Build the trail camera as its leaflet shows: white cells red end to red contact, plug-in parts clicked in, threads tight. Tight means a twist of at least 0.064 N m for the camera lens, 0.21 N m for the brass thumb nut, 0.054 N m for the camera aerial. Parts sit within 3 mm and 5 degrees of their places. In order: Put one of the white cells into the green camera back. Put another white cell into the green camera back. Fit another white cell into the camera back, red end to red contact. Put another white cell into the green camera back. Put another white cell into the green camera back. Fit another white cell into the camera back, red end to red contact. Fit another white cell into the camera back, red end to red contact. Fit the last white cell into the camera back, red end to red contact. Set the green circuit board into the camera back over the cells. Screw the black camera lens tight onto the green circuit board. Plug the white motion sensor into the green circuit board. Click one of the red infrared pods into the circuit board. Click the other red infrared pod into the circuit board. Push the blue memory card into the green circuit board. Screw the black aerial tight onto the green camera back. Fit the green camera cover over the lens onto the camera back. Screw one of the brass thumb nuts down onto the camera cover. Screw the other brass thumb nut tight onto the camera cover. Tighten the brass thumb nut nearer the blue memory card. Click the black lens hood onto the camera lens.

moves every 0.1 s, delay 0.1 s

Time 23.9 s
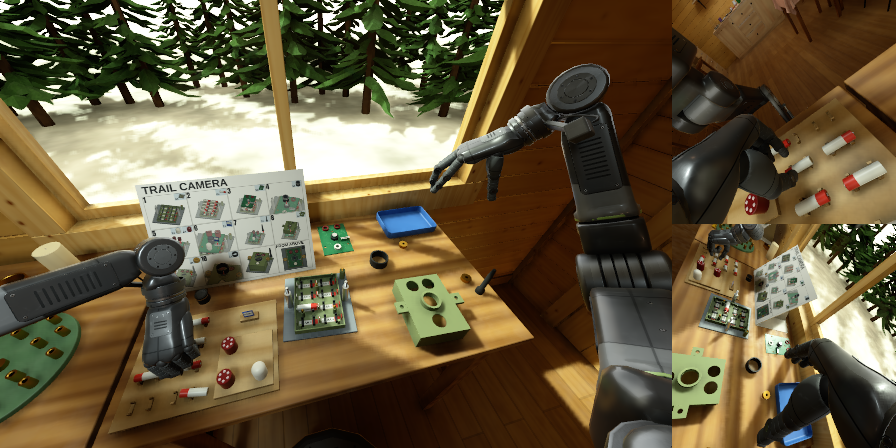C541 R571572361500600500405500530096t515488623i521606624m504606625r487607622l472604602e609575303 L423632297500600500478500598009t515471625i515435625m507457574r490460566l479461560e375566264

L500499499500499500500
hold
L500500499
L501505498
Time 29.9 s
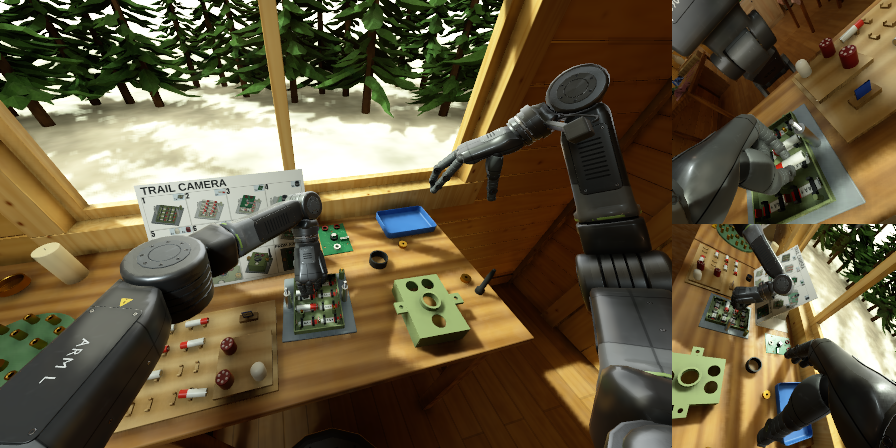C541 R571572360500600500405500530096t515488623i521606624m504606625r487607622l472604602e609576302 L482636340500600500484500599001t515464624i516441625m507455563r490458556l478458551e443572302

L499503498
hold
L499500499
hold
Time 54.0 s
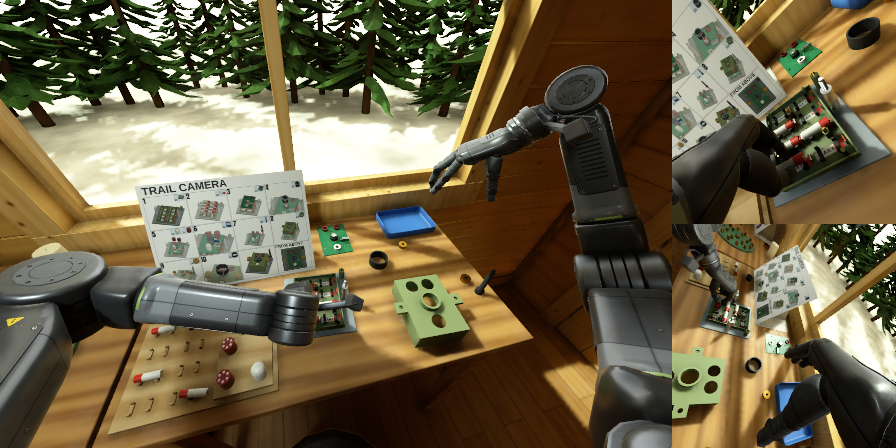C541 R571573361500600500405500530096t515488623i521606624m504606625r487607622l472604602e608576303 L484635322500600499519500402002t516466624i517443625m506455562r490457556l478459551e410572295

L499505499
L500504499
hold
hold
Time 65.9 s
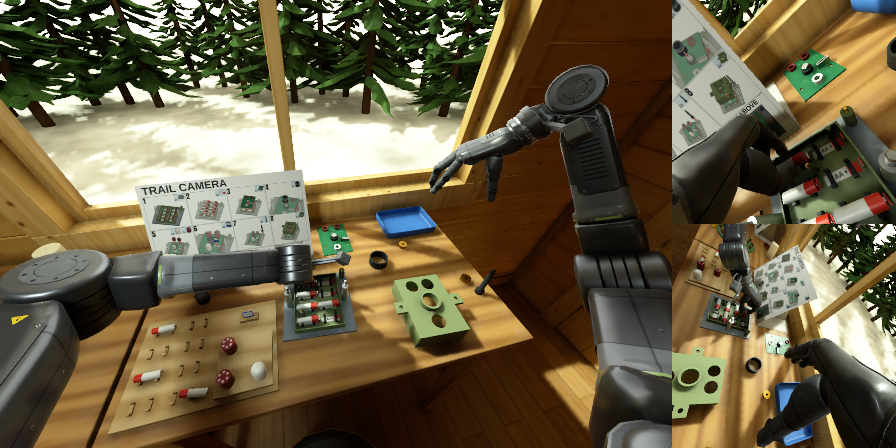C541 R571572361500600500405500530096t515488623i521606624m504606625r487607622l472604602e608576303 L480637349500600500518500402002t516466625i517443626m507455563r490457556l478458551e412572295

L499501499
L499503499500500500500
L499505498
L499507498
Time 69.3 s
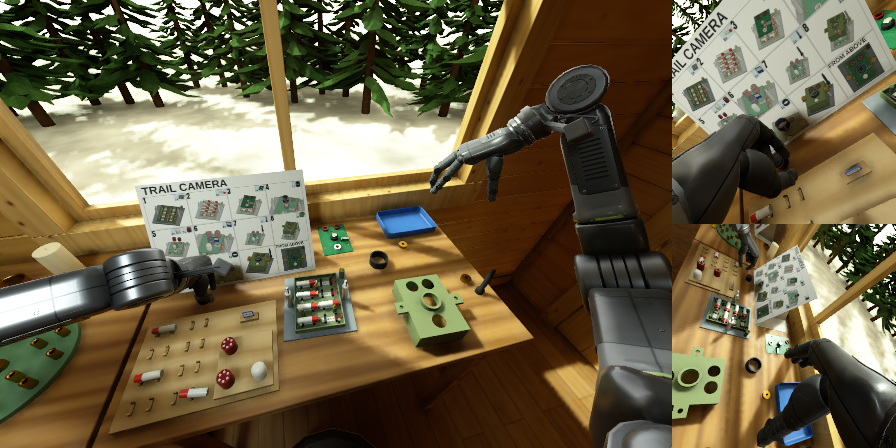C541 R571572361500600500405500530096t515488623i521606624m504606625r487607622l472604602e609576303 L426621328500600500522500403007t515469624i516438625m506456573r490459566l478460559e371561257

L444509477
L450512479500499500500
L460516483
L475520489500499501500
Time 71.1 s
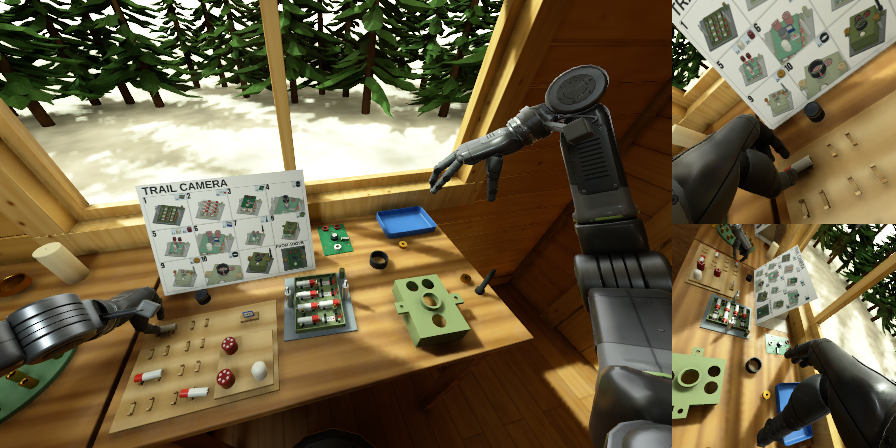C541 R571572361500600500405500530096t515488623i521606624m504606625r487607622l472604602e609576303 L399634318500600500524500403007t515469624i515437625m506456574r490459566l478461559e363563230

L500514499
L500508499
hold
hold
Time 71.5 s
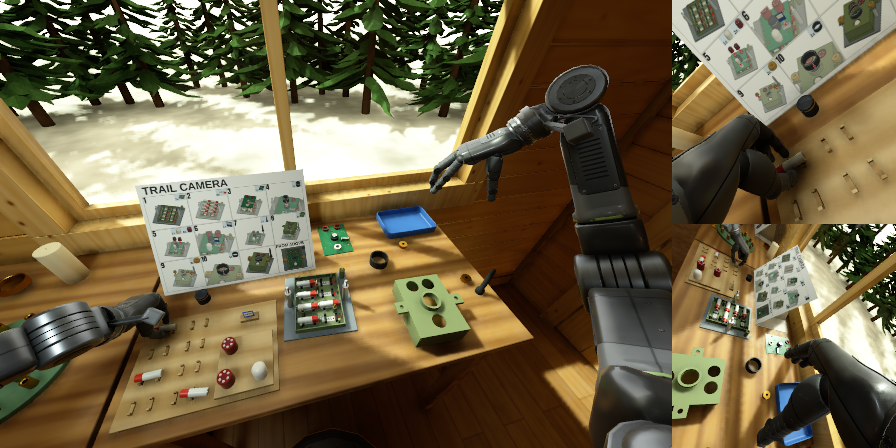C541 R571572361500600500405500530096t515488623i521606624m504606625r487607622l472604602e609576303 L399639318501600500522499402009t515471625i515436625m506456574r490459566l478461559e364564231

Lt500497500i500502500
Lt500494500i501505500
hold
Lt500499500i501505500
Li500505500
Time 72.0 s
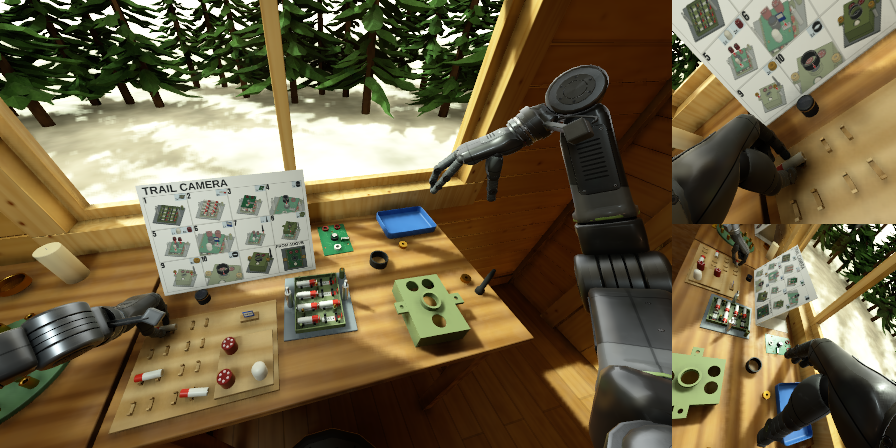C541 R571572361500600500405500530096t515488623i521606624m504606625r487607622l472604602e609576303 L399639318501600500522500402004t515467625i516440625m506456574r490459566l478461559e363564231

Lt500497499i500501500
L500500500t501490497i501506497m500500499r500500499l501500499
Lt501483495i502512495m500500497r500500497l501500497
Lt502481494i503515494
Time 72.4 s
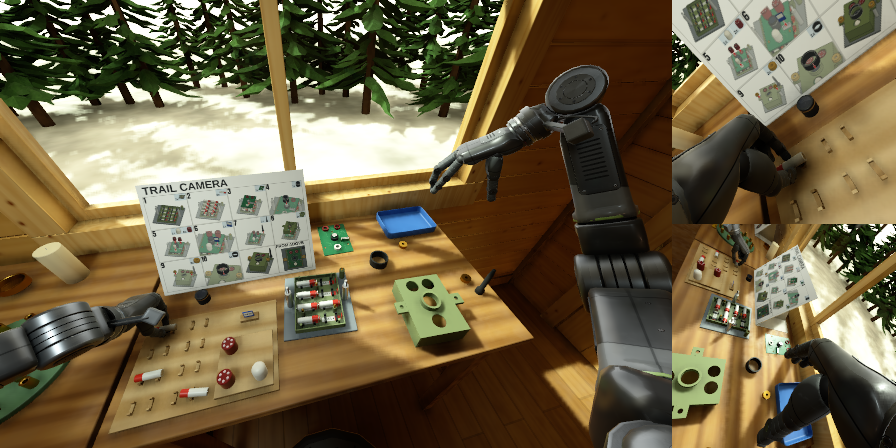C541 R571572361500600500405500530096t515488623i521606624m504606625r487607622l472604602e609576303 L399639318501600500522500402002t515467624i516442625m506456574r490459565l479461559e363564231

Lm500500497r500500497l501500497
L500498500m500500497r500500497
L500493500m500500497l500500498
L501487500500502500500i501515494m500500497r500500497l500500498
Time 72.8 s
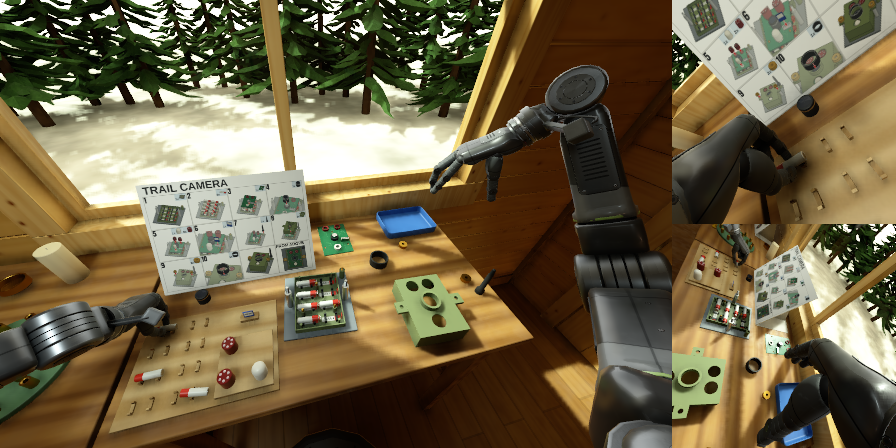C541 R571572361500600500405500530096t515488623i521606624m504606625r487607622l472604602e609576303 L399639318501600500522499402001t516465624i517442625m506456570r490460561l479461555e363564231

L508479500500510500500
L518474501500519500500m500500497r500499497l500499498
L530477502501528500500
L540484503500534500500m500500497l500499498
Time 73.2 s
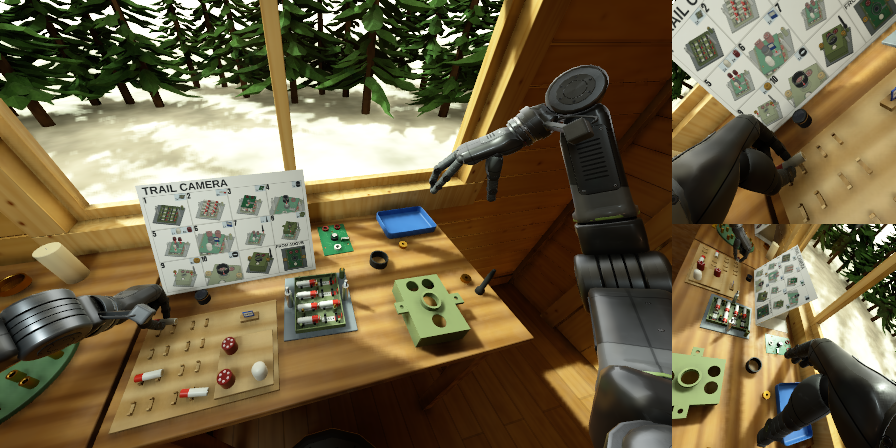C541 R571572361500600500405500530096t515488623i521606624m504606625r487607622l472604602e609576303 L404630318500600500503500400001t515465624i516442625m506456566r491459558l479460553e363562229

L544490503500537500500m500500497r499499499l500499499e502494519
L543494503500538500500e504494525
L542497503500538500500e505496528
L541499503500538500500m500499499r500499499l500499499e507498532
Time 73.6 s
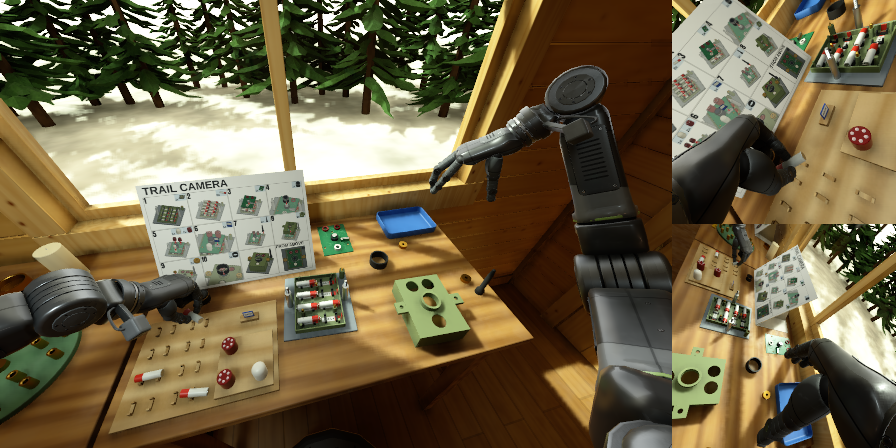C541 R571572361500600500405500530096t515488623i521606624m504606625r487607622l472604602e609576303 L422627319500600499451499413001t515465624i516442625m507456563r490458557l478459552e364560236

L539499502500538500500
L538498502500538499500
L538498502500539499500
L537498502501538499500
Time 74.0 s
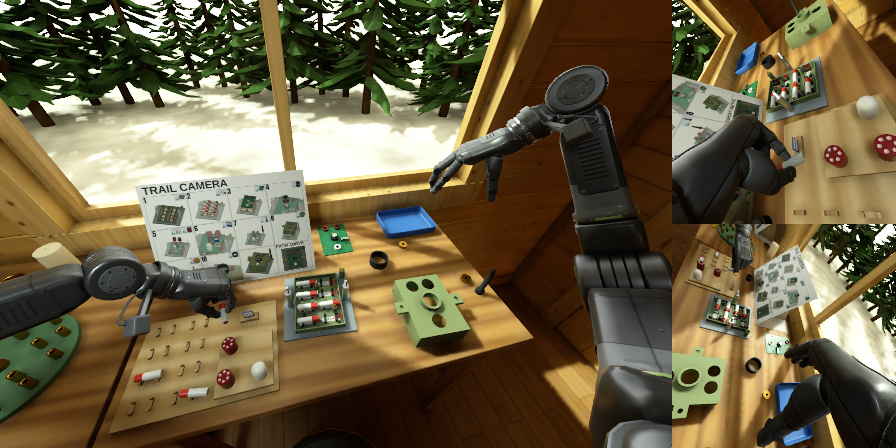C541 R571572361500600500405500530096t515488623i521606624m504606625r487607622l472604602e609576303 L439627321500600499412499452001t515465624i516442625m507455562r490457556l478458551e368560251

L538498502501538499500
L537498502500538500500e528506544
L538498502500539500500e534505546
L537498502501538500500e538505544
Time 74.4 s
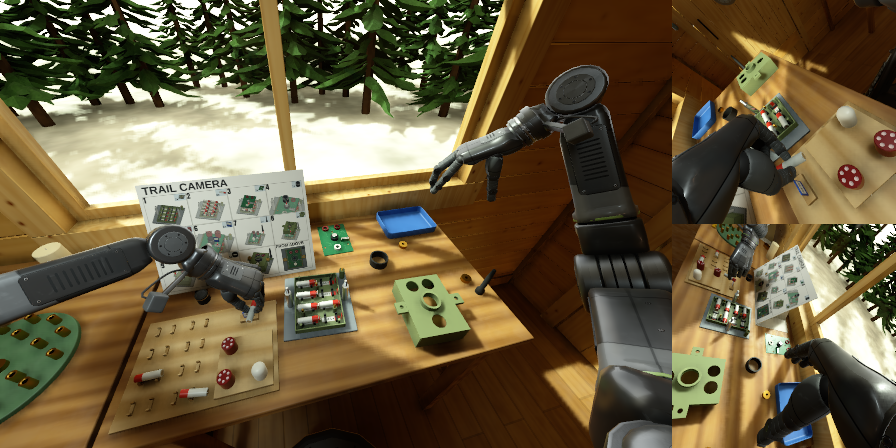C541 R571572361500600500405500530096t515488623i521606624m504606625r487607622l472604602e609576303 L453626322500600499400500499001t515465624i516442625m507455562r490457556l478458551e378564269

L538498501500538500500e542507541
L539498502500538500500e548504541
L540498502500537500500e553503538
L540498502501537500500e557502534
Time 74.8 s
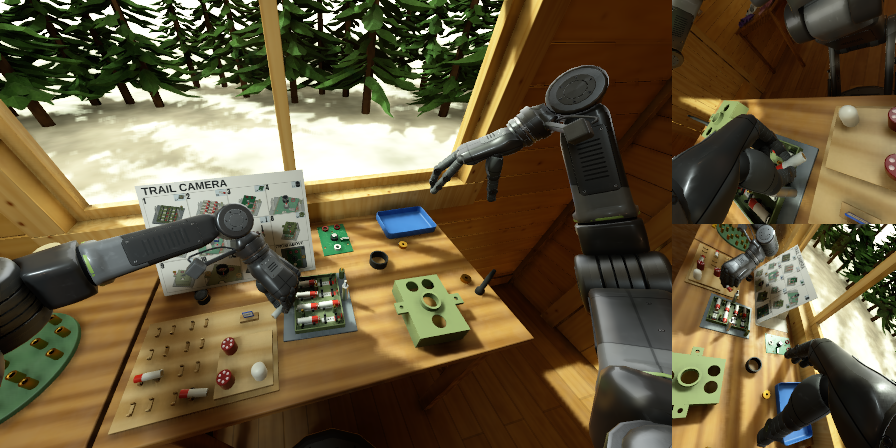C541 R571572361500600500405500530096t515488623i521606624m504606625r487607622l472604602e609576302 L472626323500600500419500559001t515465624i516442625m507455562r490457556l478458551e396566287

L543499502500538499500e565502531
L544502502500537500500e571503526
L541508502501534500500e569505518
L535514502501529500500e562507510
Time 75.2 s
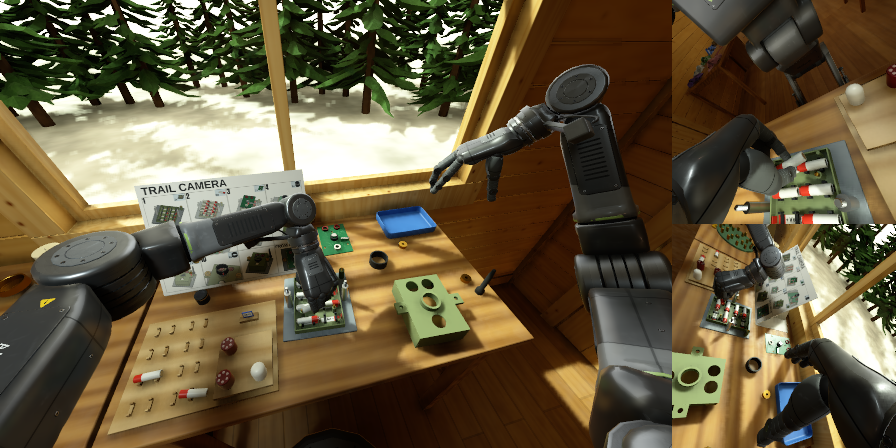C541 R571573361500600500405500530096t515488623i521606624m504606625r487607622l472604602e608576302 L490626324500600499461501592001t515465624i516442625m507455562r490457556l478458551e423567299

L521519500501519500500
L508519499501510500500
L500512499
L498504499
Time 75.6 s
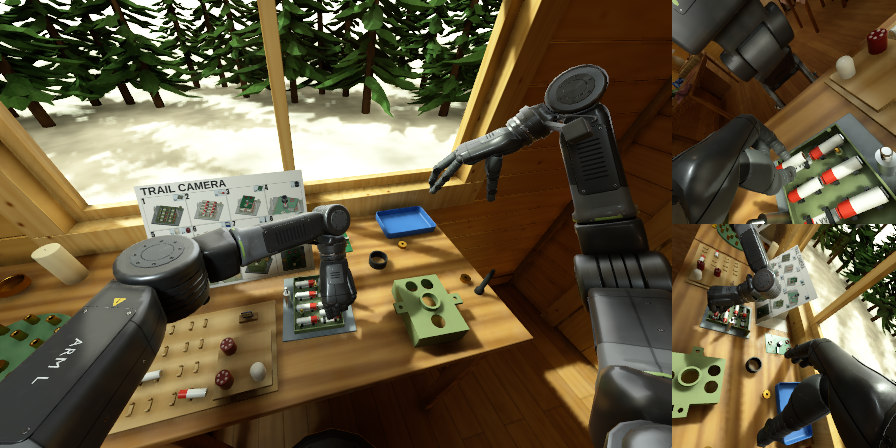C541 R571572361500600500405500530096t515488623i521606624m504606625r487607622l472604602e608576302 L498634325500600500486500599001t515465624i516442625m507455562r490457556l478458551e440571302

hold
L500499499
hold
L500499498
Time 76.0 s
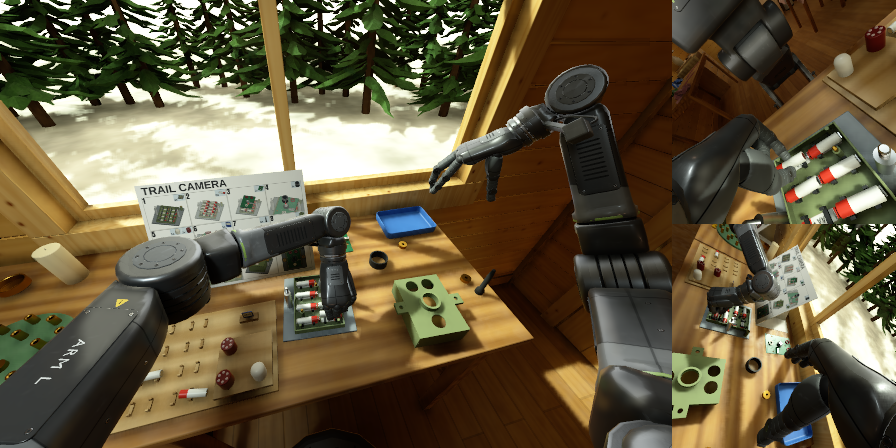C541 R571572361500600500405500530096t515488623i521606624m504606625r487607622l472604602e608576303 L498635325500600500485500599001t515465624i516442625m507455562r490457556l478458551e441572302

L500501496500499500500
L500503497
L500503498
L500503499
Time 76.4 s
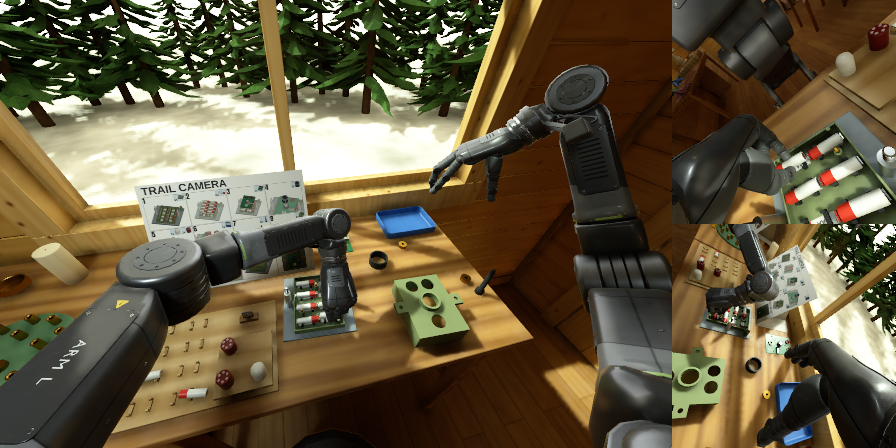C541 R571572361500600500405500530096t515488623i521606624m504606625r487607622l472604602e608576303 L498636324500600500485500599001t515465624i516442625m507455562r490457556l478458551e441572302

L499504499
hold
hold
hold
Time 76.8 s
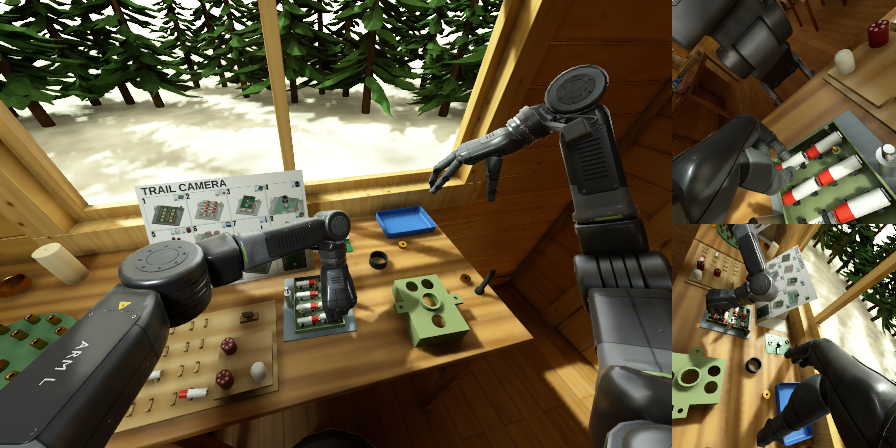C541 R571573361500600500405500530096t515488623i521606624m504606625r487607622l472604602e608576303 L498637324500600500485500599001t515465624i516442625m507455562r490457556l478458551e441573302

Lt503476490i504521491
L500500499500499500500t503475490i504522490
L500501499
L499503498i504523490
L499505498
L499507499500501500500
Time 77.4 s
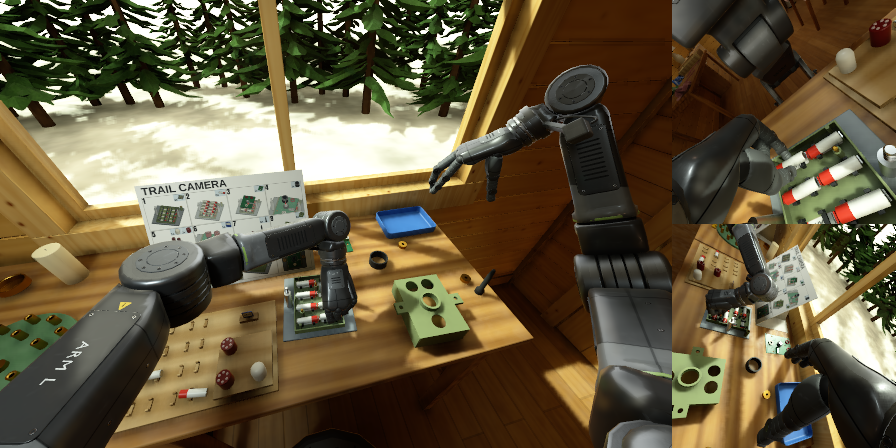C541 R571572361500600500405500530096t515488623i521606624m504606625r487607622l472604602e608576303 L498637324500600500484500599001t515465624i517443625m507455562r490457556l478458551e441573302

L499508499
L499509498e503511498
L499510498e502513497
L499510498e503512497
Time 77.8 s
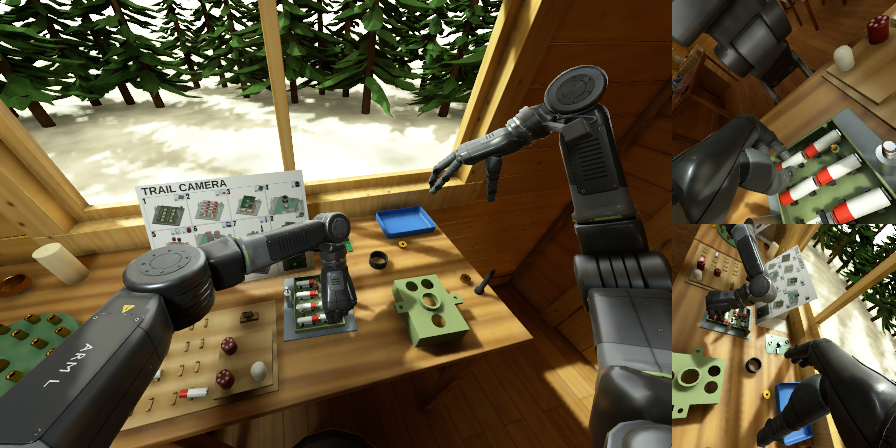C541 R571573361500600500405500530096t515488623i521606624m504606625r487607622l472604602e608576303 L498639325500600500485500599001t515465624i516443625m507455562r490457556l478458551e442575301

L499511498e503511498
L499499499500500500500e501499500
hold
hold
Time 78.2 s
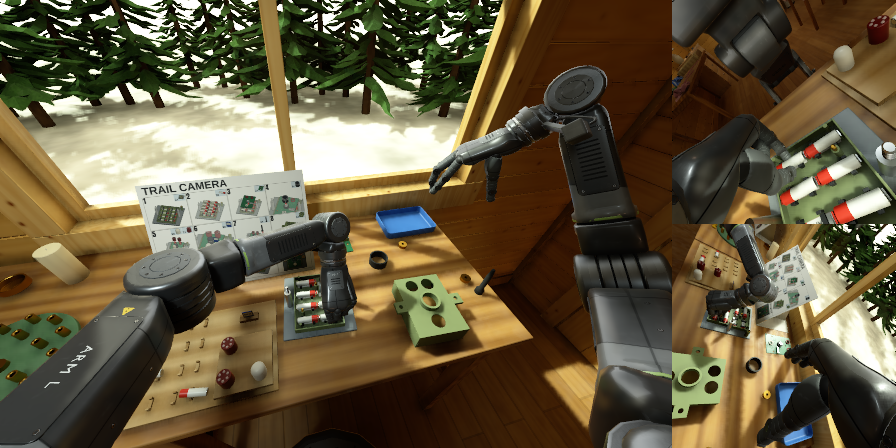C541 R571573361500600500405500530096t515488623i521606624m504606625r487607622l472604602e608576303 L498639325500600501484499599001t515464624i516442625m507455562r490457556l478458551e441577301

hold
hold
hold
L499499499
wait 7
L500500498t502479491i503520491
L500500497500501500500t501491497i501509497
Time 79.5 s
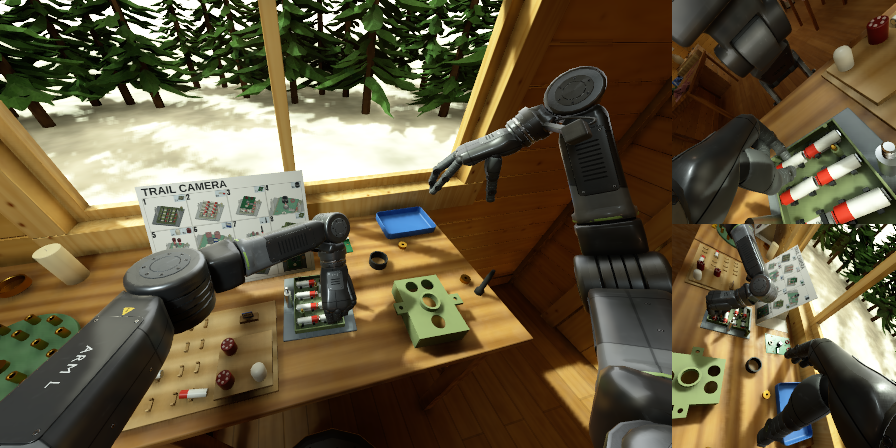C541 R571573361500600500405500530096t515488623i521606624m504606625r487607622l472604602e608576303 L498639325500600500484500599001t515465624i516443625m507455562r490457556l478458551e441576301

Lt500501500i500499500
L500499498500500500500
L499494498500499500500t500501500i500498500
L497486497t500501500i500497500
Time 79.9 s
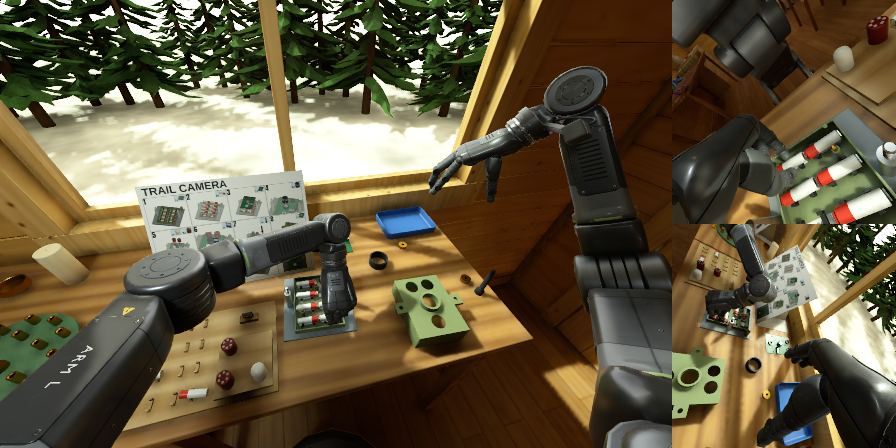C541 R571573361500600500405500530096t515488623i521606624m504606625r487607622l472604602e608576302 L498639324500600500485500599004t515468625i516441625m507455562r490457556l478458551e441576301

L487478492t500501499
L474475485t500502500m500500502r500502502l500501501
L459480476500501500500t500501500m500502507r500502506l501502505e450490493
L448488468i500499500m500501505l500501504e441493487
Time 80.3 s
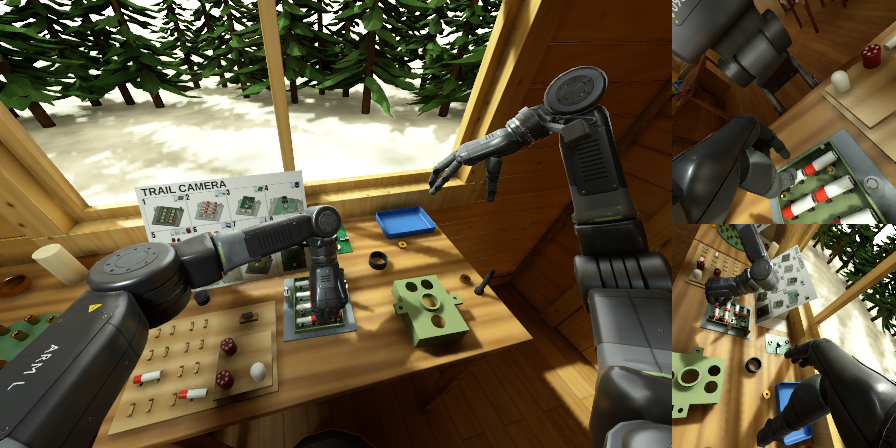C541 R571573361500600500405500530096t515488623i521606624m504606625r487607622l472604602e608576302 L491630320500600501485499599007t515469624i516438625m507455564r490459557l478459551e432573301

L442493465499501500500m500501507l501502504e438496480
L441496464499502500500r500500502l501502503e440497474
L442497464499502500500m499500505r500500502l501501503e445497470
L442497464r500500502e447496465
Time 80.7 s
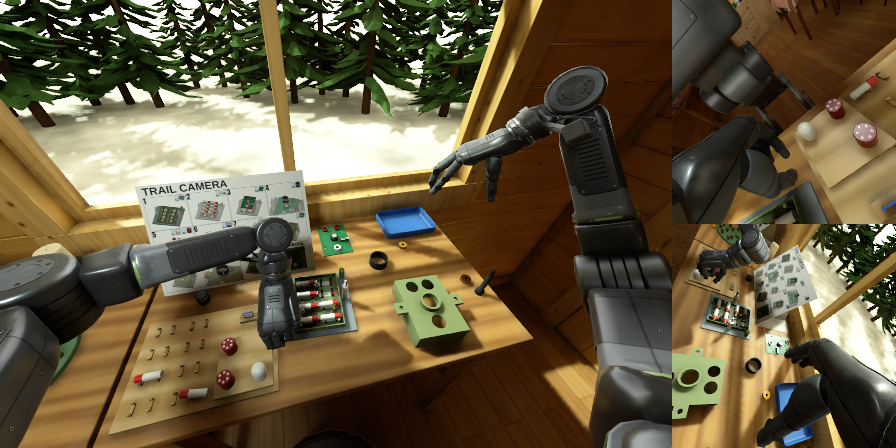C541 R571573361500600500405500530096t515488623i521606624m504606625r487607622l472604602e609576303 L467628306500600501487499599007t515469624i516438625m507457572r490460563l479462557e406571293

L441497464499501500500i499500500m500500502r500500502e450495460
L441498465499502500500r500500502l500500501e453494456
L446503468l500500501e461496457
L454508472r500500501
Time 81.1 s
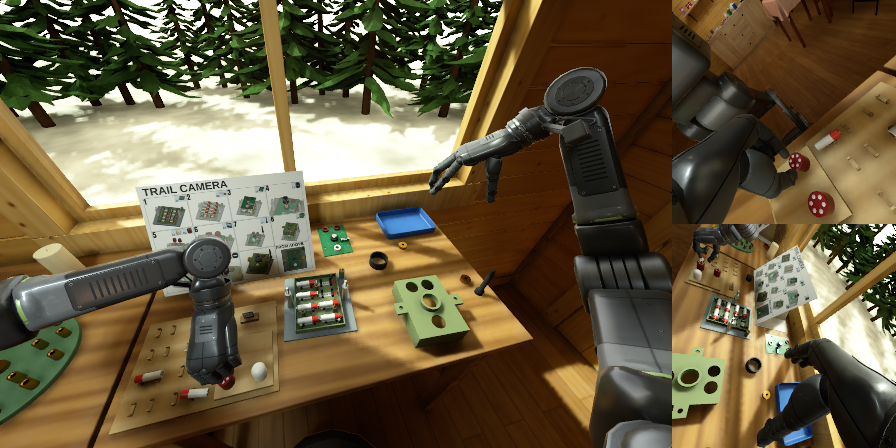C541 R571573361500600500405500530096t515488623i521606624m504606625r487607622l472604602e609576303 L443627292501600500489500599007t515469624i515437625m506457574r490460565l479461559e384569276

L469514481
L484518490
L494513496
hold
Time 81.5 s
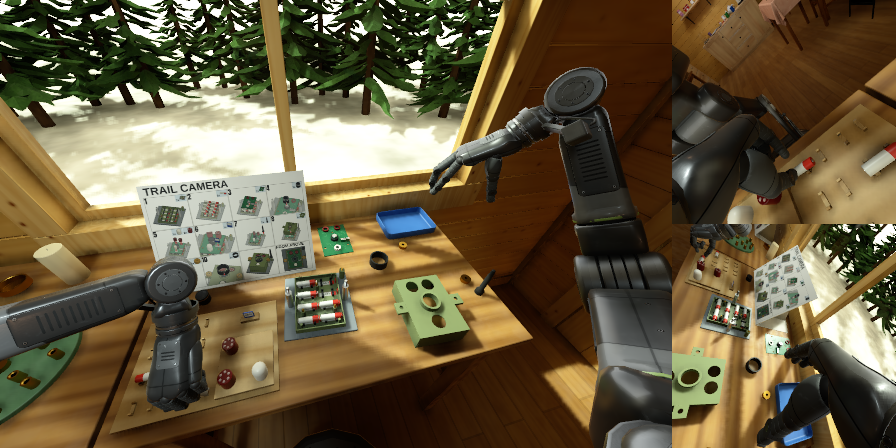C541 R571573361500600500405500530096t515488623i521606624m504606625r487607622l472604602e609576303 L432633285500600500489500599007t515469624i515437625m507457574r490460566l479461559e375570264

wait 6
L499500499
hold
hold
hold
L501503500499500506500t500502500i500499500
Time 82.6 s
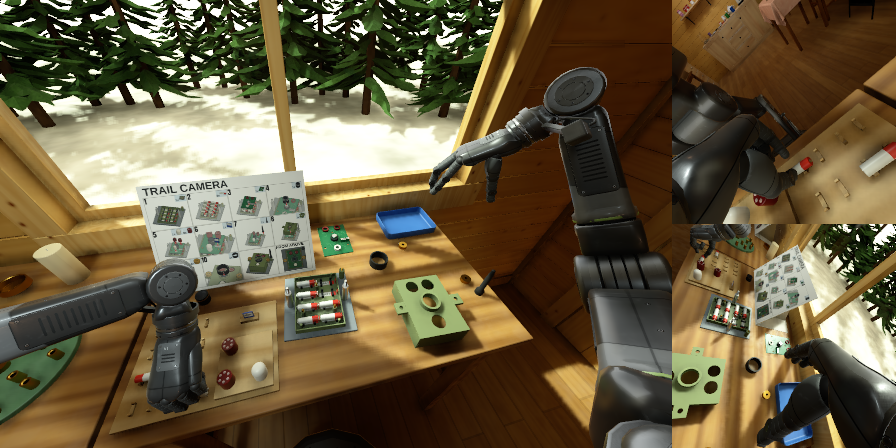C541 R571573361500600500405500530096t515488623i521606624m504606625r487607622l472604602e609576303 L431634285500600500489500599007t515469624i515437625m507457574r490460566l479461559e375570263

L503507501499500511500
L503509501499500510500t500501500i500499500
L502510500499500508500
L501510499
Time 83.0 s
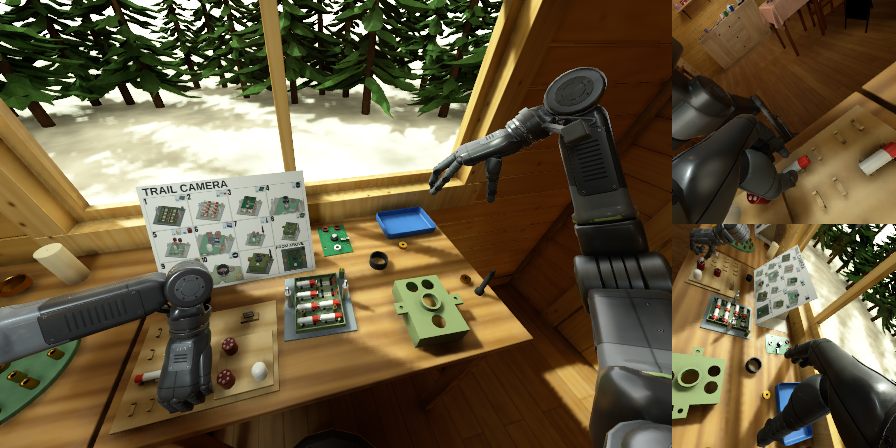C541 R571573361500600500405500530096t515488623i521606624m504606625r487607622l472604602e609576303 L432636285489599498489501599009t515471624i515437625m507457574r490460566l479461559e379572268

L500509499
hold
L499501499
hold
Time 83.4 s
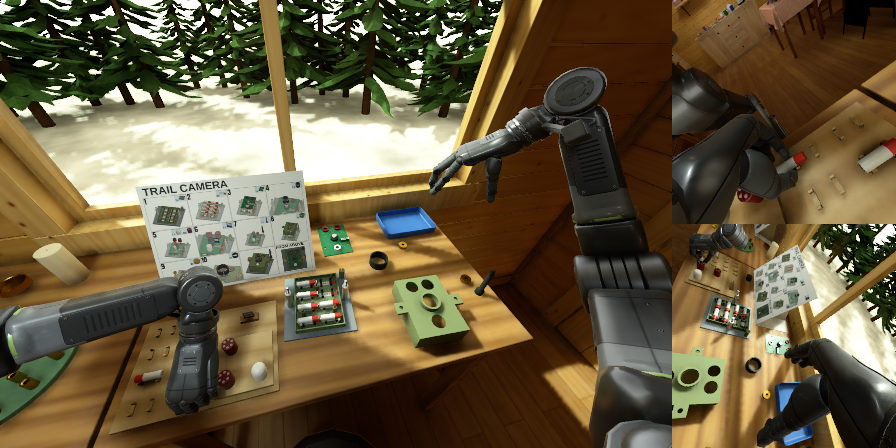C541 R571573361500600500405500530096t515488623i521606624m504606625r487607622l472604602e609576303 L432640285485599498489501599009t515471624i515436625m507457574r490460566l479461559e380574270

hold
Lt500497500i500502500
Lt500495500i500504500
Lt500495500i500504500
Lt500495500i501504500
Lt500500499i501504500
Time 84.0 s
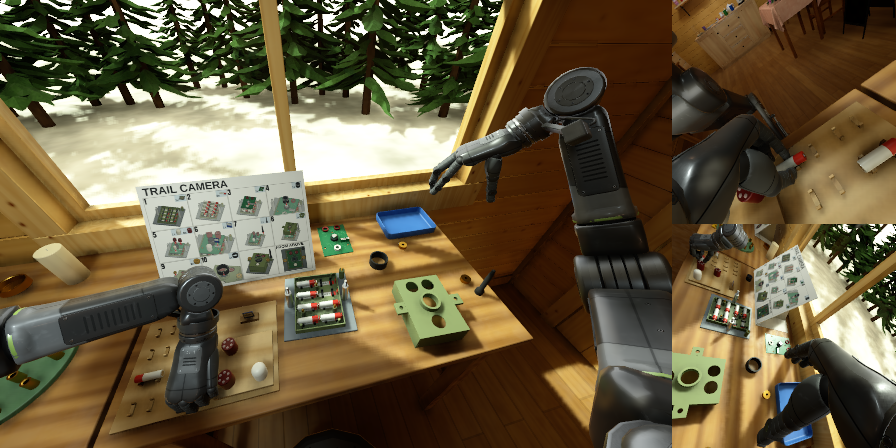C541 R571573361500600500405500530096t515488623i521606624m504606625r487607622l472604602e609576303 L432640286485599498489501599004t515467625i515440625m507457574r490460566l479461559e380574270

Lt500496499i500503499
Lt501489497i501509497m500500498r500500498l500499499
Lt502482494i503515494m500500497r500500497l501500497
Li503515494m500500497r500500497l501499497
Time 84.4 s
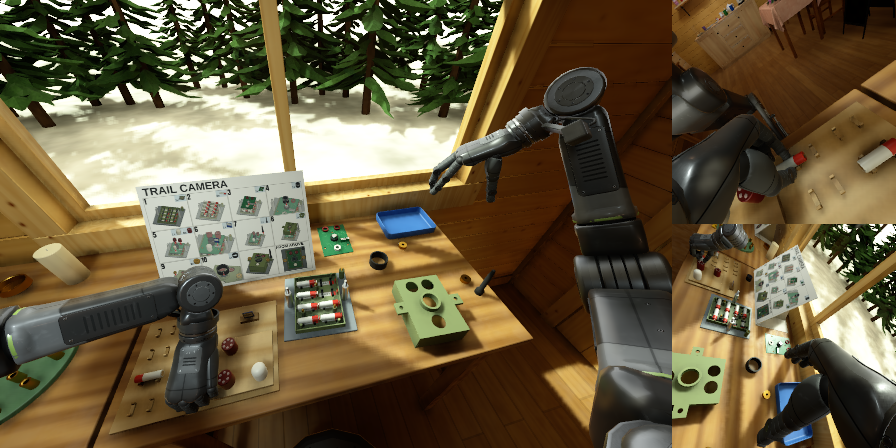C541 R571573361500600500405500530096t515488623i521606624m504606625r487607622l472604602e609576303 L432640286485599498489501599003t515467624i516441625m507457574r490460566l479461559e380574270

Lt502483494i503516494m500500497r500500497
L499498499i502516494m500500497r500500497l500500498
L499493499m500500497r500500497l500500498
L500486499500499500500m500500497r500500497l500500498
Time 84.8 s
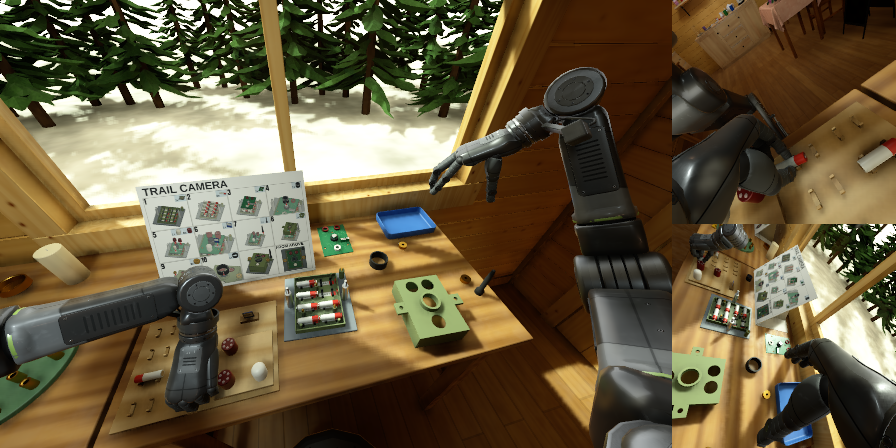C541 R571573361500600500405500530096t515488623i521606624m504606625r487607622l472604602e609576303 L432640286485599498489501599001t515465624i518442625m507457570r490460561l479460555e380574270

L502475501500493500500e496486499
L505467506501486500500m500500497r500499497l500499498
L513466515501476499500
L521469523501467498500t503483494m500500497l500499498
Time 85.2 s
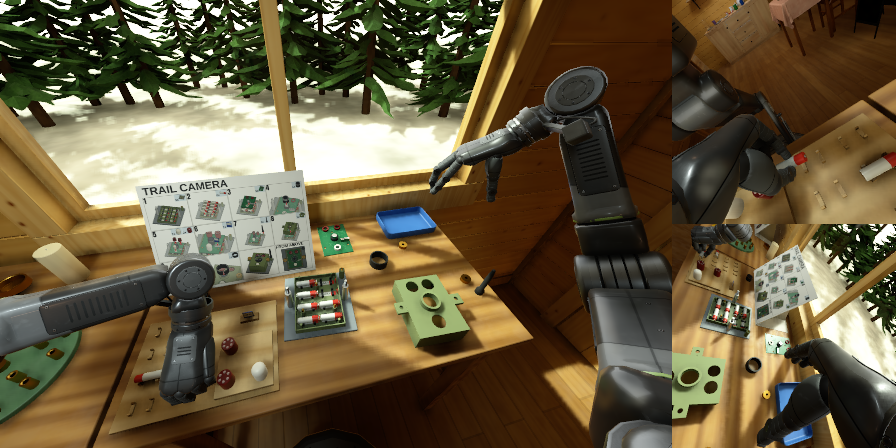C541 R571573361500600500405500530096t515488623i521606624m504606625r487607622l472604602e609576303 L433630287485599497479500598001t515465624i517442625m507456566r490459558l479460553e379568269

L525476528501462498500
L526483529501461498500m500499498r499499499l500499499e502494503
L526489528501462498500e501495502
L526491529502461499500e500498500
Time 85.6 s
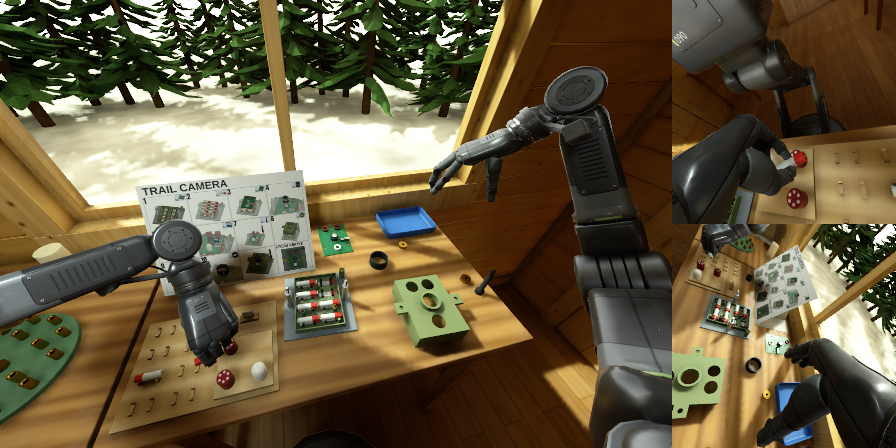C541 R571573361500600500405500530096t515488623i521606624m504606625r487607622l472604602e609576303 L444620298491599492433500575001t515465624i517442625m507456563r490459556l478459551e379566270

L526493527502461499500e499498499
L525494527503462499500e499496499
L524496526503462499500e499496499
L524497526503461500500e500493501
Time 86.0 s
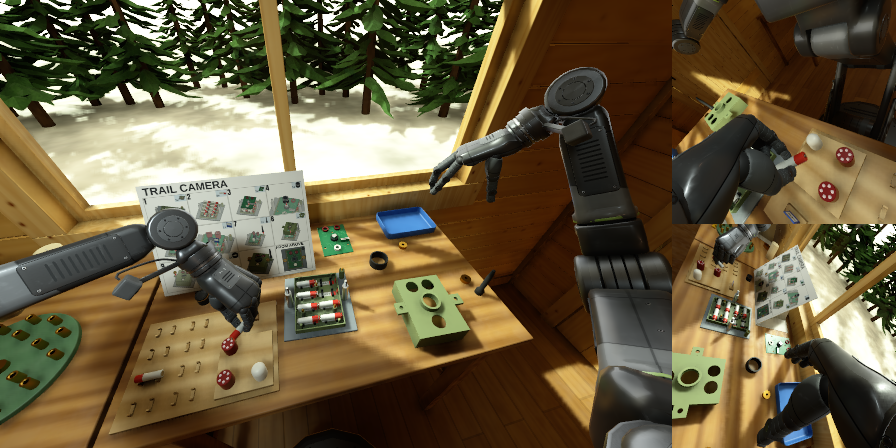C541 R571573361500600500405500530096t515488623i521606624m504606625r487607622l472604602e609576303 L455617310497599490404500527001t515465624i517442625m507455563r490458556l478458551e379564271

L524498526503461500500
L525498526503462500500
L525498525503463500500
L524499523502464501500
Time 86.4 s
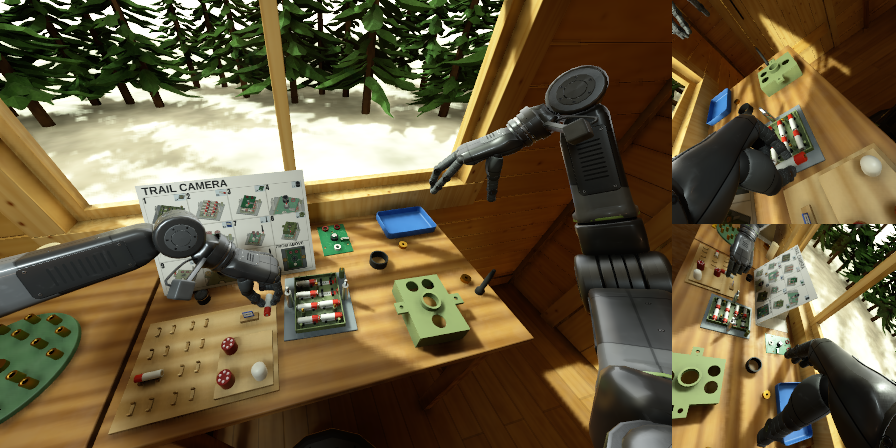C541 R571573361500600500405500530096t515488623i521606624m504606625r487607622l472604602e609576303 L466616322502600493404499471001t515465624i517442625m507455563r490458556l478458551e381560273

L524500523502465501500e517496519
L525501525503464501500e524505524
L527503527503462502500
L528505529502461502500
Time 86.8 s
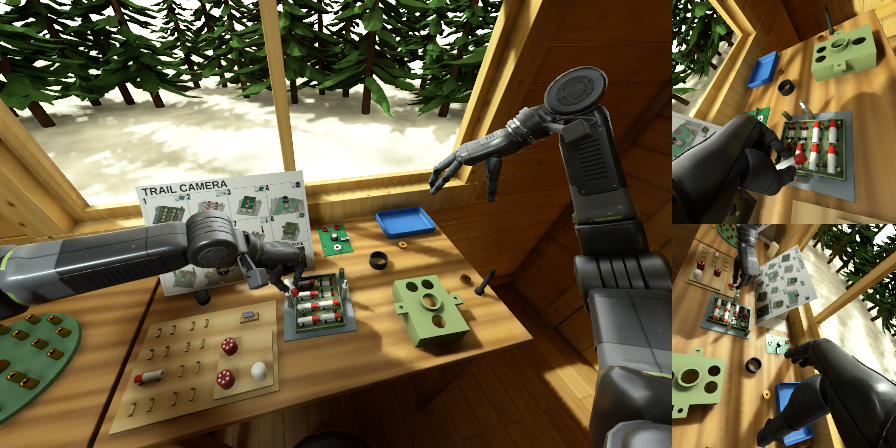C541 R571573361500600500405500530096t515488623i521606624m504606625r487607622l472604602e609576303 L476616332503600496432499427001t515465624i517442625m507455563r490458556l478458551e388558281

L528510530502461502500t504483494r500499500
L529516530502461502500
L525524525502464503500
L517531517501469503500e549519518
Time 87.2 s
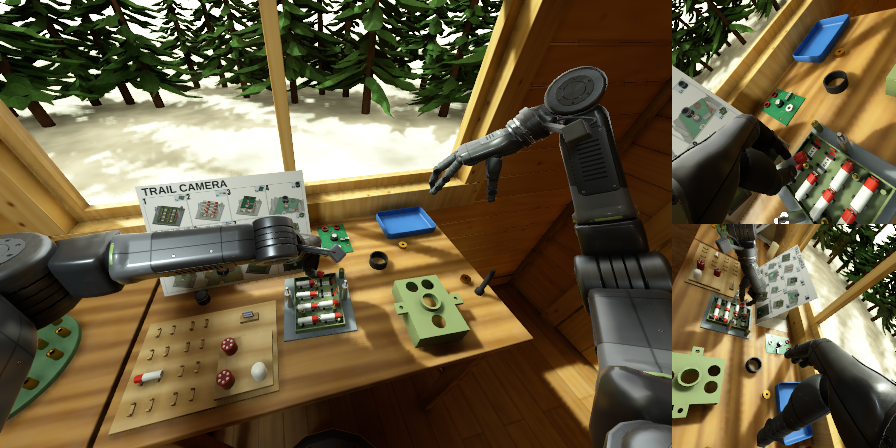C541 R571573361500600500405500530096t515488623i521606624m504606625r487607622l472604602e609576303 L489620345502600498483499402001t517465624i517442625m507455563r490457556l478458551e408563294

L509533509501479502500e534518510
L503528502501491501500e517516503
L499517499
L499506498
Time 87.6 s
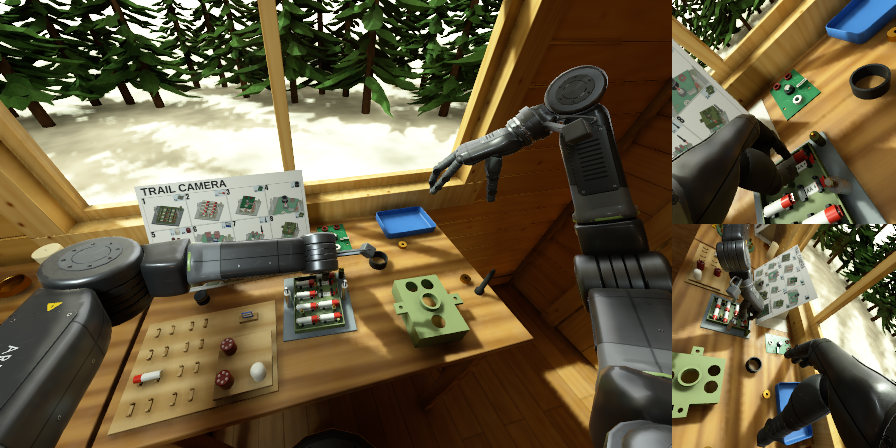C541 R571573361500600500405500530096t515488623i521606624m504606625r487607622l472604602e608576302 L493633350500600499514499401001t517465624i517442625m507455563r490457556l478458551e422570299

hold
L500499499
hold
L499500500501499500500
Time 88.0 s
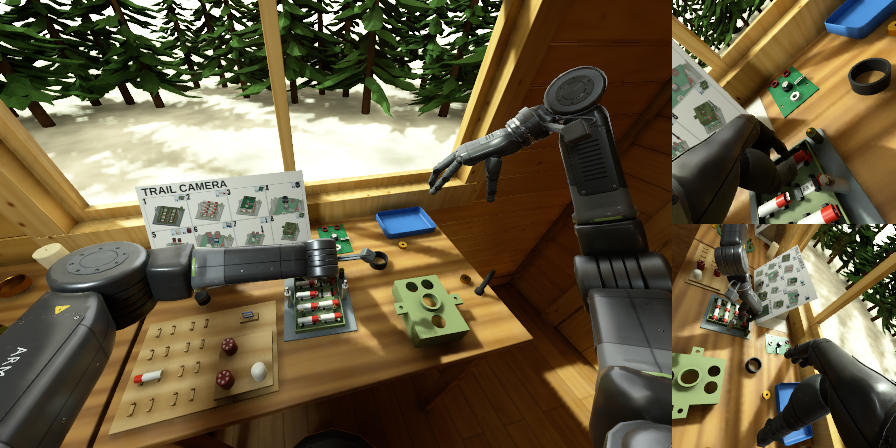C541 R571573361500600500405500530096t515488623i521606624m504606625r487607622l472604602e608576303 L493635350500600500514500401001t517465624i517442625m507455563r490457556l478458551e423571299

L498501501501498500500
L498502501500498500500
L498503500
L499503499
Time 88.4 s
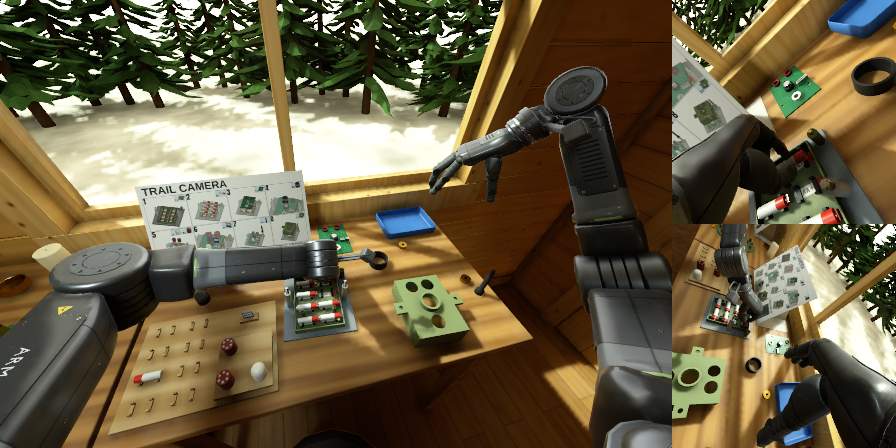C541 R571573361500600500405500530096t515488623i521606624m504606625r487607622l472604602e608576302 L493636351500600500516500401001t517465624i517442625m507455563r490457556l478458551e423572299

L499504499
hold
hold
hold
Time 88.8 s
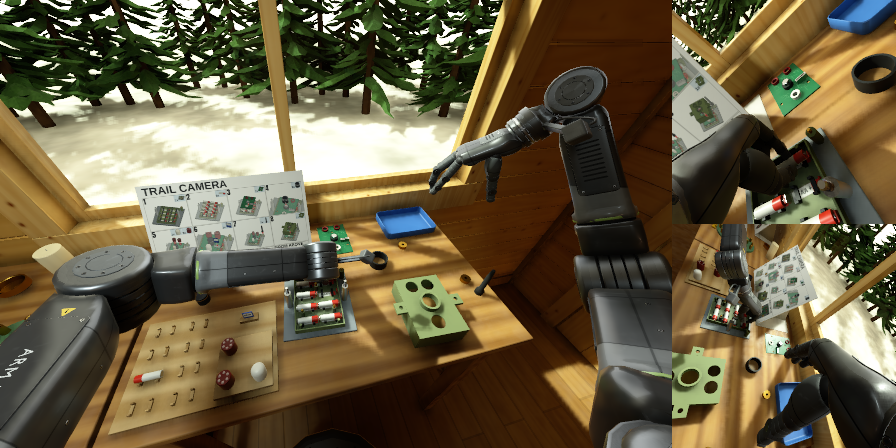C541 R571573361500600500405500530096t515488623i521606624m504606625r487607622l472604602e608576303 L493638351500600500516500401001t517465624i517442625m507455563r490457556l478458551e423573299

Lt502479492i502521491
Lt502476490i503524489
L499501499500499500500
L499503498
L499505498500500500500t503476490
L499507499500501500500
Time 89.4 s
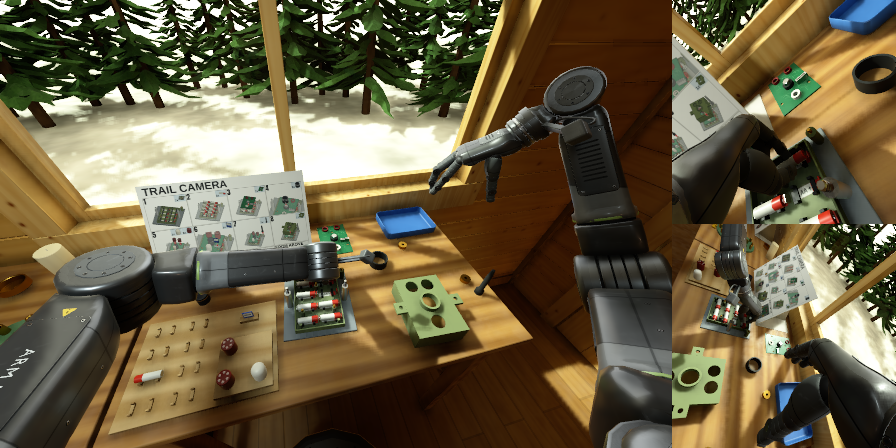C541 R571573361500600500405500530096t515488623i521606624m504606625r487607622l472604602e608576303 L493638351500600500517500401000t517464624i517442625m507455563r490457556l478458551e424573299

L499508499
L499509499
L499511499
L499511499
